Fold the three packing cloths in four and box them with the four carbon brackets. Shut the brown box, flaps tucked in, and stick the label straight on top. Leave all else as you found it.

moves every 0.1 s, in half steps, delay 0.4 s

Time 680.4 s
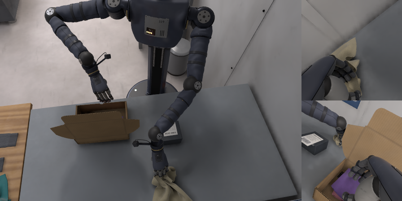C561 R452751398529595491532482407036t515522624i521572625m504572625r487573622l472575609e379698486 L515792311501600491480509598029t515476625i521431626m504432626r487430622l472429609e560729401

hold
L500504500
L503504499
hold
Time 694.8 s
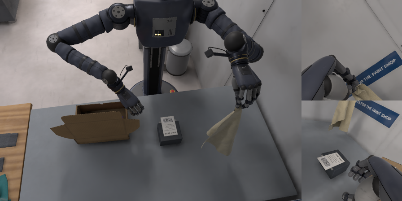C561 R490751381530595502562482423036t515522624i521572625m504572625r487573622l472575609e392698439 L582665338508582444488557581000t511459624i521454624m505447625r488453622l472451609e625691422

hold
hold
hold
hold
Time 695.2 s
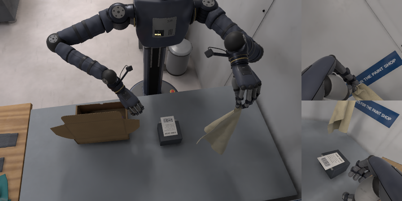C561 R490751381530595502562482423036t515522624i521572625m504572625r487573622l472575609e392698439 L582665338508582444488557581000t511459624i521454624m505447625r488453622l472451609e625691422

hold
hold
hold
hold
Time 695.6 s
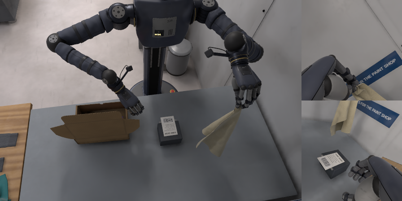C561 R490751381530595502562482423036t515522624i521572625m504572625r487573622l472575609e392698439 L582665338508582444488557581000t511459624i521454624m505447625r488453622l472451609e625691422

hold
hold
hold
hold
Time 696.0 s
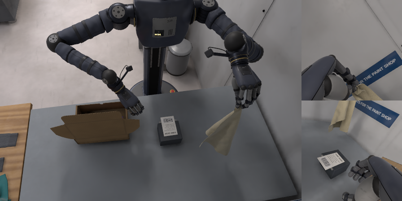C561 R490751381530595502562482423036t515522624i521572625m504572625r487573622l472575609e392698439 L582665338508582444488557581000t511459624i521454624m505447625r488453622l472451609e625691422

hold
hold
hold
hold
